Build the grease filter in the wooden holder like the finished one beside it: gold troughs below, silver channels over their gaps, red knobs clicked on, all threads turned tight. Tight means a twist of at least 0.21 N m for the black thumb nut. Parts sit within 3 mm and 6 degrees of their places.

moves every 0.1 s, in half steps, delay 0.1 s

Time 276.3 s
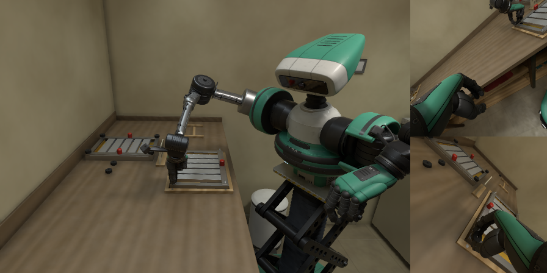C522 R472631465499600501488499599020t515529624i525563626m506564626r490543556l478542551e497557515 L578594368500600500600500504016t515469625i523439626m507438626r490460566l479461559e682571376

R501500503498484499500t500498500i500502500m500502500
R499500502498446499500t499498500e508474520
R499500502500406500500t499498500i500502500m500503500
R499500502499382502500t500494500i499509500m500506500r500499502l500499501
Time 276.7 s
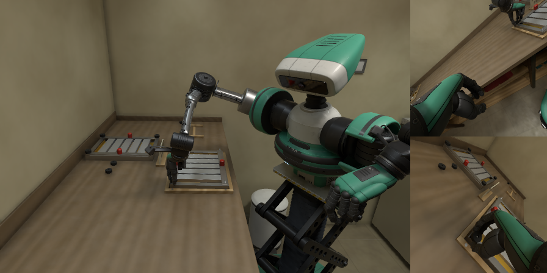C522 R472631465500600501454500589024t515526624i525565626m506566625r490543556l478542551e499552519 L578594368500600500600500504016t515469625i523439626m507438626r490460566l479461559e681572376

R501498503499378502500i499507500r500498506l500498505
R502498501500378500500t500497500r500499505l500499504
R500498500500380500500m501501500r500499503l500499503
R500498500498378499500t500501500r500498503l501498503
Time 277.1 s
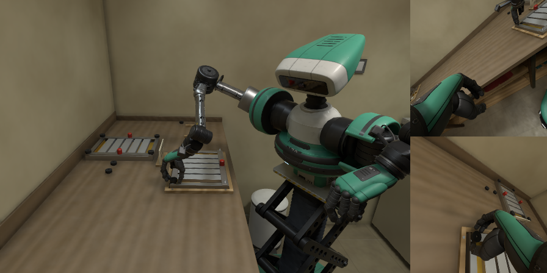C522 R472631465500600501403500523035t515521624i524572626m506572626r490541561l478540555e503550538 L578594368500600500600500504016t515469625i523439626m507438626r490460566l479461559e681572376

R500498500498378499500r500498504l501498503
R502498501497384501500
R500498500497388501500e538528574
R500498500497402501500r500501501l500501501e530498542
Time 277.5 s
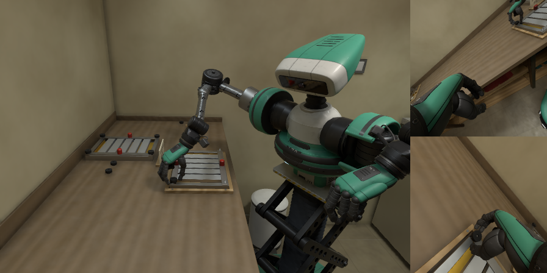C522 R473632465500600502418501443034t515522624i524572626m507572626r490539565l479538558e511557558 L578594369500600500600500504016t515469625i523439626m507438626r490460566l479461559e681571376

R496496499497418501500r500501501e518480515
R496498501498430499500r500501501l500501501
R496498501498432499500
R496498501497430501500
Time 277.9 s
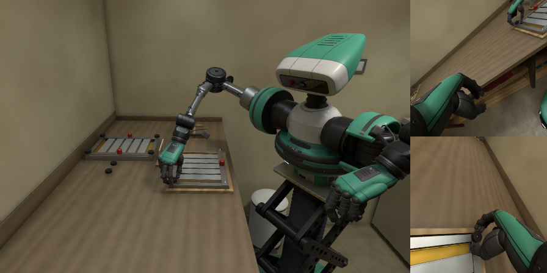C522 R472631465500600501459501409034t515522624i524572626m507572626r490540566l479539559e513556561 L578594368500600500600500504016t515469625i523439626m507438626r490460566l479461559e682571376

R497498501499430502500
R499498502500428500500
R500500500500416500500
R501500498500402500500
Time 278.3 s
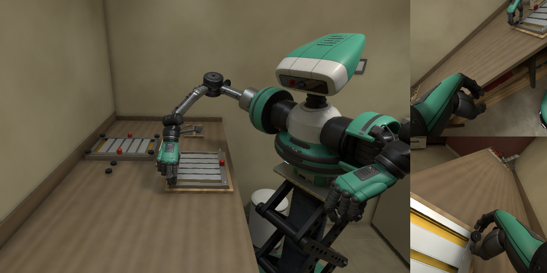C522 R472631466500600501520501402034t515522624i524572626m507572626r490540566l479539559e509561557 L578594368500600500600500504016t515469625i523439626m507438626r490460566l479461559e682571376

R501500498498420499500
R501498498498460499500
hold
hold
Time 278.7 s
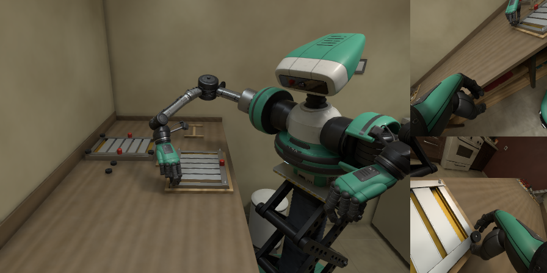C522 R472631465500600500545500411034t515522624i524572626m507572626r490540566l479539559e505562551 L578594368500600500600500504016t515469625i523439626m507438626r490460566l479461559e682571376

hold
hold
R500502500500502500500t500504500i500495500m500496500
R500500500500504500500t500505500i500493500m500494500
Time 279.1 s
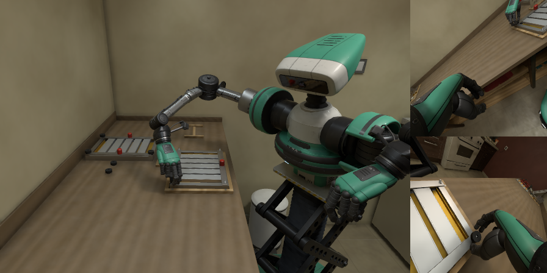C522 R472631465500600500545500411033t515523624i524571626m507571626r490540566l479539559e505562551 L578594368500600500600500504016t515469625i523438626m507438626r490460566l479461559e682571376

R500500500500506500500t500505500i500493500
R500498500500512500500t500505500i500493500m500494500
R500500500502546501500t500504500i500493500m500494500
R499500502502582501500t500499500i500498499m500494500
